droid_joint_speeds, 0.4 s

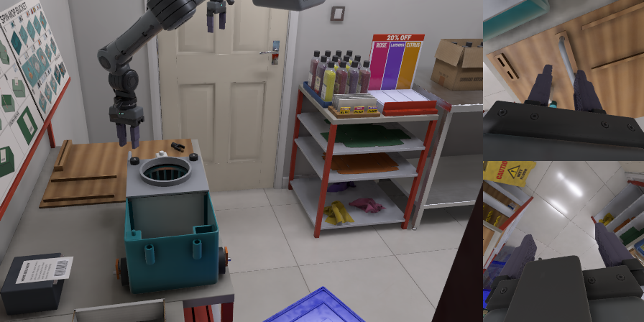R joints 101 49 -118 95 -70 6 136, 502 -329 389, 0 0 -100, 0 -100 0, 94. L joints 6 75 -42 92 -57 -18 13, 297 529 186, -3 4 -100, 99 17 -2, 35. Torso joints 754. Base. Camera -586 1430 795, 41 -78 -48, -88 -48 4

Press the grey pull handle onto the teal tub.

[0.00, 0.00, 0.00, 0.00, 0.00, 0.00, 0.00, 0.00, 0.07, -0.19, 0.08, -0.13, -0.17, -0.10, 0.66, 0.63, 0.000, 0.000, 0.000, 0.000]
